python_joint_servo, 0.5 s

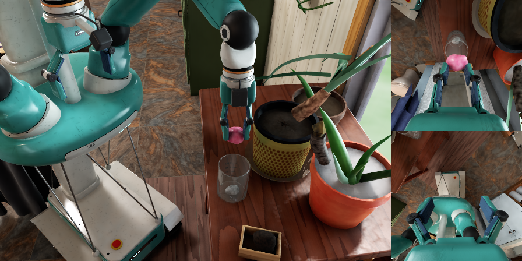R joints -28 14 87 -18 88 30, 417 -117 374, 0 0 -100, 0 -100 0, 96. L joints -13 44 69 -16 64 150, 613 108 209, 13 -11 -98, 75 66 2, 33. Torso joints 499. Camera 910 -362 711, -50 55 -67, 75 66 -2
right.servo_j([-0.493, 0.253, 1.526, -0.308, 1.535, 0.530])
right.gripper.move(0.096)
left.servo_j([-0.221, 0.765, 1.203, -0.286, 1.109, 2.611])
left.gripper.move(0.033)
torso.move(0.499)

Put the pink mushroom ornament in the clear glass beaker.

right.servo_j([-0.493, 0.254, 1.524, -0.307, 1.537, 0.529])
left.servo_j([-0.229, 0.943, 1.020, -0.323, 1.221, 2.606])
left.gripper.move(0.022)
